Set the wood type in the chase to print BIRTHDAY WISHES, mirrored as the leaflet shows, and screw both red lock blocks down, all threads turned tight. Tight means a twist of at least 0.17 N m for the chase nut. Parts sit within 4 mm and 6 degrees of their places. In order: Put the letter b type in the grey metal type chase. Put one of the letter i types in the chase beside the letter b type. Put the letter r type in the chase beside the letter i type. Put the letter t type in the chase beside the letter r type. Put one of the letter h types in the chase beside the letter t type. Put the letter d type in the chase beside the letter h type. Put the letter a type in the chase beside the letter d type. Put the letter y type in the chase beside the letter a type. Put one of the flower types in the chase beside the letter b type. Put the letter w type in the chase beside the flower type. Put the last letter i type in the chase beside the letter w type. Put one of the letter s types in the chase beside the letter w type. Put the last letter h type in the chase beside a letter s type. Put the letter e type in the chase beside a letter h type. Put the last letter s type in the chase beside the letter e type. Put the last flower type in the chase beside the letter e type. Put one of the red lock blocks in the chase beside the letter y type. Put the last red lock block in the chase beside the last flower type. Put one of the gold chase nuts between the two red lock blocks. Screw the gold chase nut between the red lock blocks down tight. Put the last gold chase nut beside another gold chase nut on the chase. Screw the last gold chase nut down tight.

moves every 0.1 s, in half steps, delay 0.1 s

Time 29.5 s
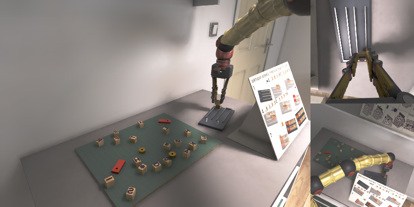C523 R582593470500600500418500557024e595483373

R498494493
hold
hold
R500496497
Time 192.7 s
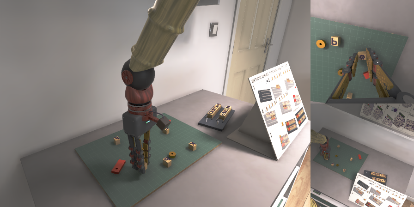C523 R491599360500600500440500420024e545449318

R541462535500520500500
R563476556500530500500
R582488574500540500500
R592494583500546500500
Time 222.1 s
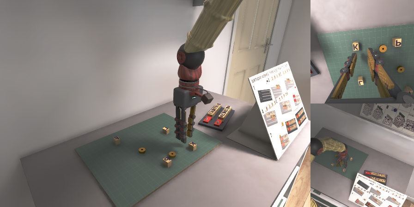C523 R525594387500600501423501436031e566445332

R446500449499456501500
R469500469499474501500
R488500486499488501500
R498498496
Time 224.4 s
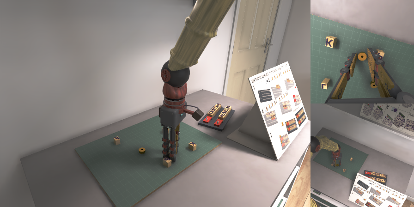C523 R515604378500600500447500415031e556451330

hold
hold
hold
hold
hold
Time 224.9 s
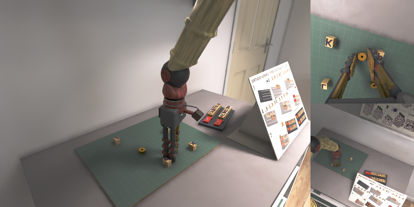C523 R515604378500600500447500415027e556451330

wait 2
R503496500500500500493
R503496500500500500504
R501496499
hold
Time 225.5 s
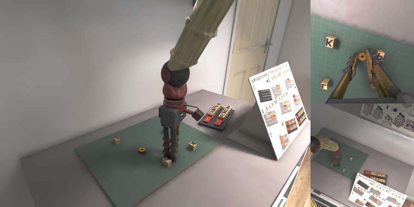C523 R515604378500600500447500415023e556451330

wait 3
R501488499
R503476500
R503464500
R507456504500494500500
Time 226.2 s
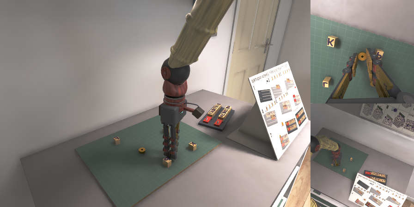C523 R515602378500600500447500415022e557449329

R518456519500480500500
R531462540500464500500
R550476561499442499500
R565490577499424499500
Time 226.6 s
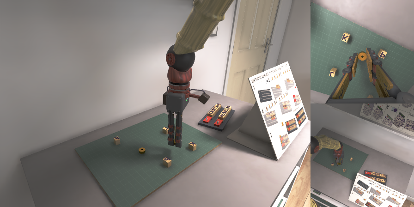C523 R519594382500600500460500408022e561445328

R574496588500414500500
R577496594503410500500
R578496592501408499500
R575496592501408499500
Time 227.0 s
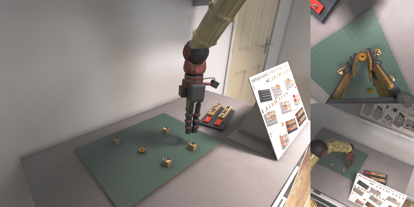C523 R535593403499600499529499404022e569448338

R575498592503406500500
R575500589503408500500
R569504581501418499500
R558506570503428497500
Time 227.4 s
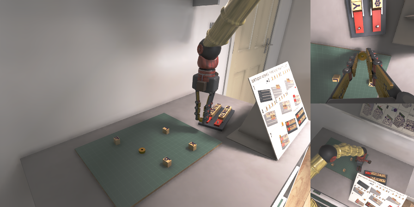C523 R552593424499600499583500444022e578454348

R540506548504448498500
R524502528503470500500
R510500510503486500500
hold
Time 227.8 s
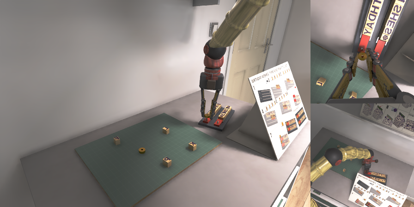C523 R559595433500600499597500474022e582459355

hold
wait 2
R500496497
R498496496
hold
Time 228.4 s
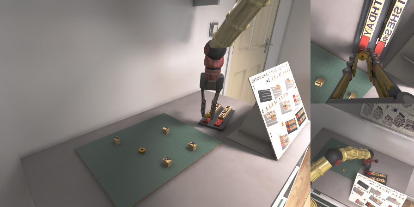C523 R559595433500600500597500475022e582459355

R498494496
hold
hold
hold
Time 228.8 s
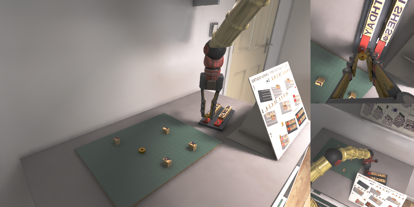C523 R559595433500600500597500475022e582459355

R503498506
R506500514
R506502514
R503500511
R500498503
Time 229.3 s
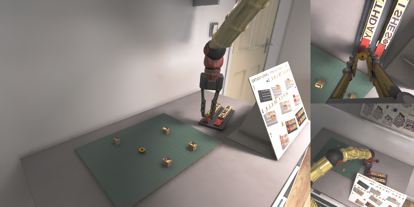C523 R560596435500600500597500475022e583461356

R500498497
R500500497
R501502499
R501506499
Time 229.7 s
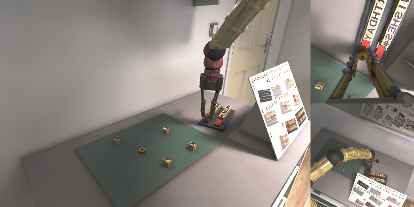C523 R560597436500600500597500475022e583462357

R500506497
R500506497
R500502497
R500500497
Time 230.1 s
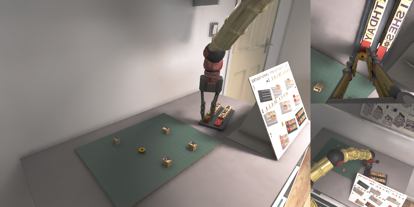C523 R560599436500600500597500475022e582463357

hold
R501496499
hold
hold
R501498499
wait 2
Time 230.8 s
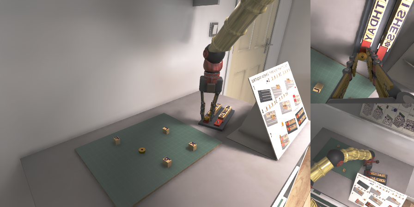C523 R560599436500600500597500475023e582463358

R500498497500548500500
R500496497500596500500
R500496497500614500500
R500496497500616500500
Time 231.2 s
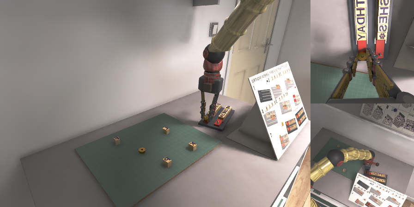C523 R560599436500600500576500435022e582464358

R500496497501616501500
R500496497501616501500
R500496497500616500500
R500496497500616500500
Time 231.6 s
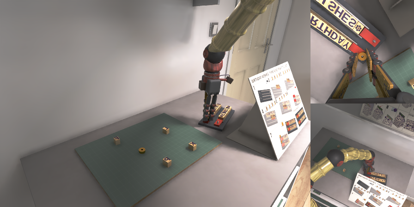C523 R560599437500600500510500400022e582463358

R500496497501616501500
R500496497501616501500
R500496497501616501500
R500496497501616501500
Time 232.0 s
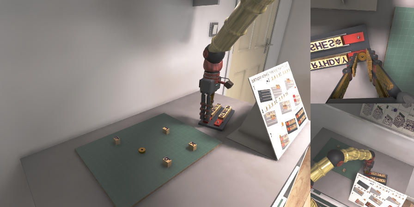C523 R560600437500600500423500436022e582464358

R500496497501618501500
R498496496501618501500
R498496496501616501500
R498496496501616501500
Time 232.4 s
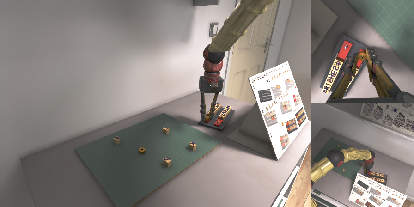C523 R560600437500600500402500519022e582464358

R498496496500616503500
R498496496500616503500
R498496496501616501500
R498496496501616501500
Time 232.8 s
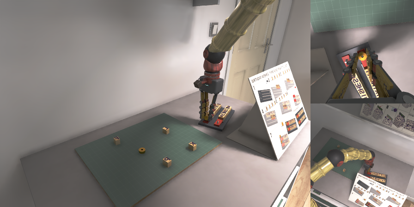C523 R560600436500600500451500587022e582464358

R498496496501616501500
R498496496501616501500
R498496496501616501500
R500496497501610501500
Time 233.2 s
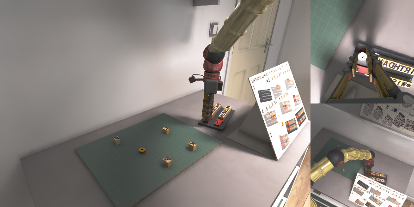C523 R560600436500600500524500597023e582464358

R500496497500568500500
R500496497500524500500
hold
hold
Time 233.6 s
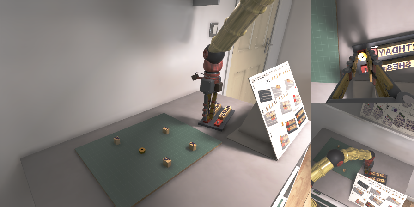C523 R560600436500600500570500572023e582464358

R500496497500500500510
R500496497500500500509
hold
hold
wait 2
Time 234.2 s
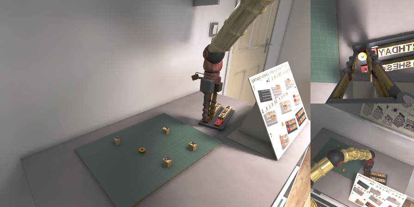C523 R560600436500600500570500572026e582464358

R500496497
hold
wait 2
R500496497500452500500
R500496497500404500500
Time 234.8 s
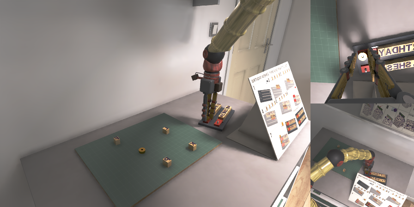C523 R560600436500600500567500574032e582464358

R501496499500386500500
R503496497500384500500
R503496497500384500500
R500496497500384500500
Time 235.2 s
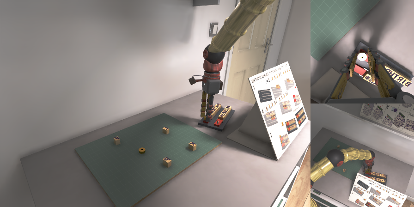C523 R560600436500600500499500600032e582464358

R500496497500384500500
R500496497500384500500
R500496497500384500500
R501496499500384500500
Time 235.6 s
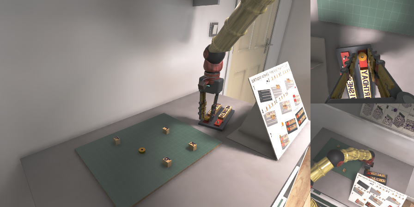C523 R560600436500600500416500555032e582464358

R501496499500384500500
R500496497501384499500
R500496497501382499500
R500496497499382499500
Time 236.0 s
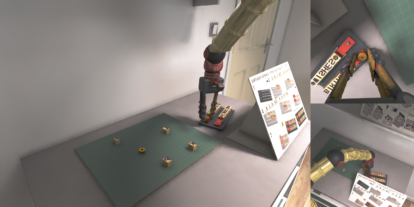C523 R560600436500600500404500471032e583464358

R499496499499384499500
R500496497500384500500
R500496497500384500500
R500494497500384500500
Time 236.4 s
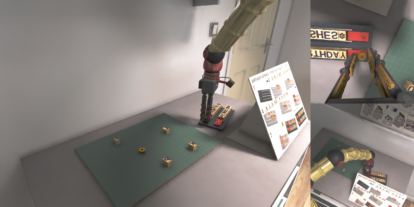C523 R560600436500600500461500408032e582464358

R500496497500384500500
R500496497500384500500
R500496497500384500500
R500496497500384500500
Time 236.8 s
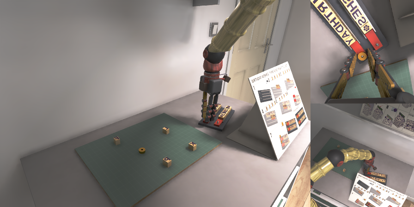C523 R560600436500600499546499411032e582464358

R501496496500384500500
R501496496500392500486
R500496497501432501500
hold
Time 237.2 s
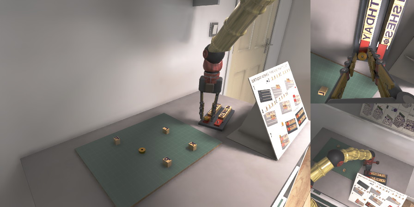C523 R560600436500600499596500471032e582464358

hold
R500496497501500499500
hold
Re495504514
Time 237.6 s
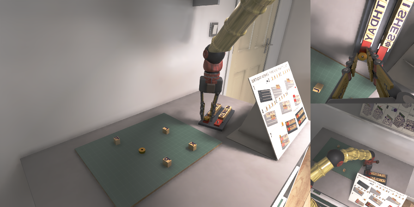C523 R560600436500600500597500475023e582464358

hold
hold
R500496497500500500493
R500496497500500500504
hold
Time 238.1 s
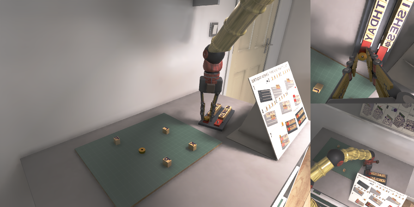C523 R560600436500600500597500475023e582463358

hold
hold
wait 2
R500496497500548500500
R500496497500596500500
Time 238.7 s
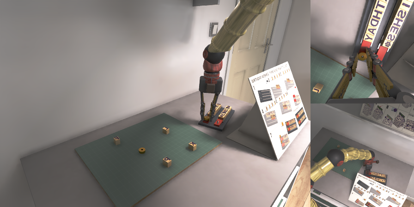C523 R560600436500600500597500475023e582463358

R500496497501614501500
R500496497501616501500
R500496497500618500500
R500496497500616500500
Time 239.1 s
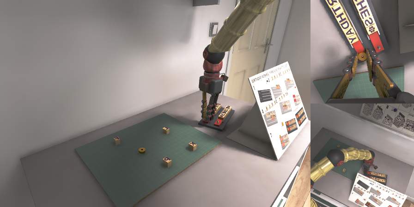C523 R560600437500600500541500409023e582463358

R501496496501616501500
R501496496501616501500
R501496496501616501500
R498496496500616503500
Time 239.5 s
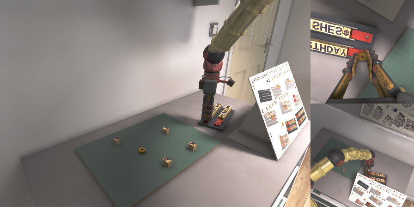C523 R560600437500600500457500410023e582463358

R498496496500618503500
R498496496500618500500
R498496496500616500500
R498496496501616501500
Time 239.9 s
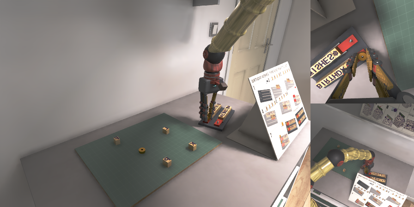C523 R560600437501600500403501476023e582464358

R498496496501616501500
R498496496501616501500
R498496496500616503500
R498496496501616501500
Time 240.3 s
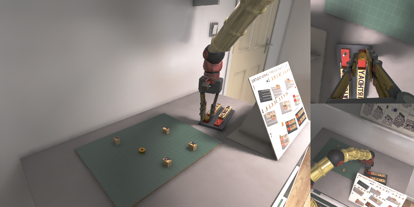C523 R560600436501600500419501558023e582464358

R500496497501616501500
R498496496501616501500
R500496497501616501500
R500496497501616501500
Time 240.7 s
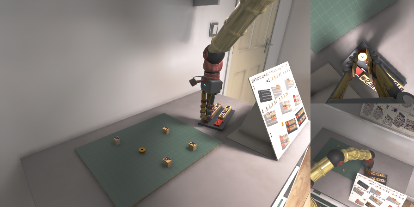C523 R560600436501600500492500600023e582464358

R500496497501618501500
R500496497501610501500
R500496497500568500500
R500496497500524500500
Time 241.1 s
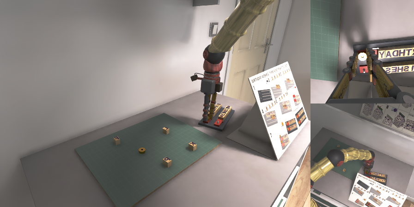C523 R560600436500600500567500574023e582464358

hold
hold
R500496497500500500510
R500496497500500500508
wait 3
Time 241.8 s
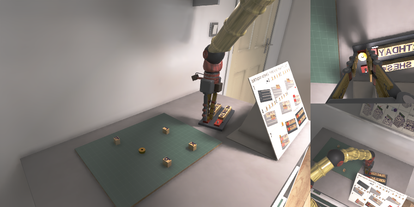C523 R560600436500600500570500571023e582464358

hold
hold
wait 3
R500494497500452500500
R500494497500402500500
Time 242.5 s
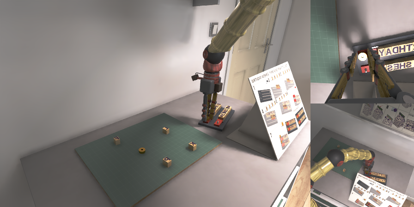C523 R560600436500600499570500571031e582464358

R501496499500384500500
R503498497500384500500
R503496497500384500500
R500496497500384500500
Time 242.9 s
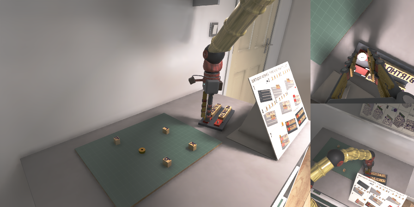C523 R560600436500600500509500600031e582464358

R500496497500384500500
R500496497500384500500
R500494497500384500500
R500496497500384500500
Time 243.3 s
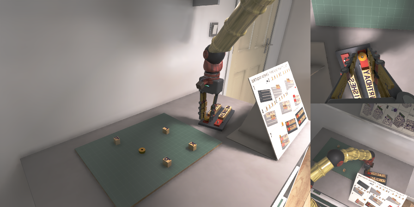C523 R560600436500600500423500563031e582464358

R500496497500384500500
R501496499500384500500
R501496499501384499500
R500496497501384499500
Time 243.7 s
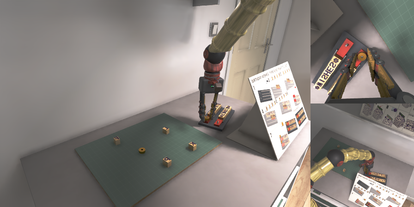C523 R560600436499600500402499481031e583464358

R498496496499384499500
R500496497499384499500
R500496497500384500500
R500496497500384500500
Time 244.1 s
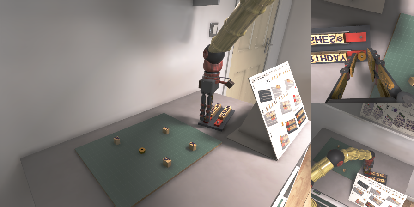C523 R560600436500600499451500413031e582464358

R500496497500384500500
R500496497500384500500
R500496497500384500500
R500496497500384500500
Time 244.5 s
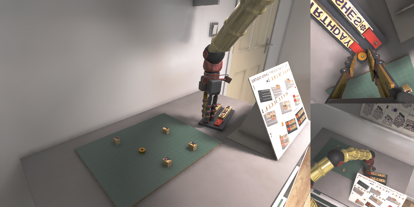C523 R560600436500600499525500403031e582464358

R500496497500384500500
R501496496500390500487
R501496496500432500500
R500496497500476500500
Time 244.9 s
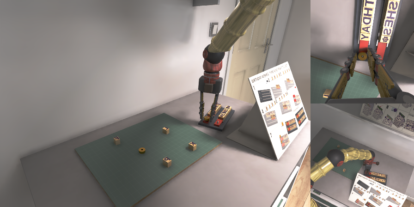C523 R560600436500600499594500465031e582464358

hold
hold
hold
hold
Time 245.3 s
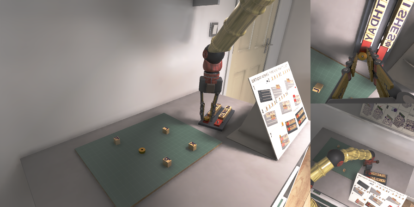C523 R560600436500600499597500475024e582464358

hold
R500496497501500501493
R500496497501500501504
hold
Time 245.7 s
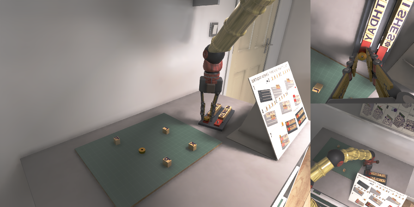C523 R560600436500600499597500475023e582464358

hold
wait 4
R499496499500548500500
R499496499500596500500
R499496499501616501500
